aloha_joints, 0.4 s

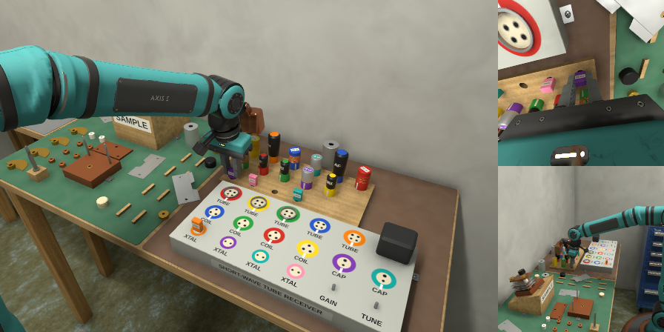R joints -6 1 112 2 59 -11, 666 72 38, 13 4 -99, -29 96 0, 20. Camera 187 -498 598, 55 58 -59, 72 -69 -1
[-0.109, 0.015, 1.956, 0.028, 1.032, -0.201, 0.18]

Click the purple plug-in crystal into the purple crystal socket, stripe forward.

[-0.052, -0.071, 1.931, 0.035, 1.145, -0.258, 0.00]
